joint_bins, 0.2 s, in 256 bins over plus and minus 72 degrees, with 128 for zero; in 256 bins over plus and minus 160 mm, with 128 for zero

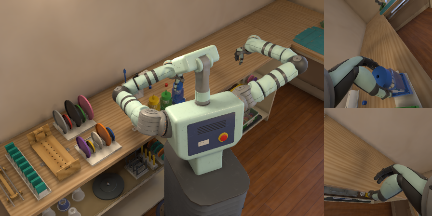R joints 70 114 -60 113 104 -57 50, 484 -458 202, 1 0 -100, 99 -13 1, 30, tips 13 18 104, 20 61 105, 6 61 105. L joints 83 31 -57 106 83 -92 69, 479 -70 133, 0 1 -100, -69 73 1, 64, tips 13 -1 105, 20 -77 106, 5 -77 105. Torso joints 188. Base. Camera -902 561 1361, 68 -26 -68, -36 -93 0

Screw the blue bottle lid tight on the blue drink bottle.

128 128 128 128 128 128 128 96 128 128 128 128 128 128 128 128 128 138 124 117 129 129 104 186 202 128 128 128 128 128 128 128 128 128 128 128 128 128
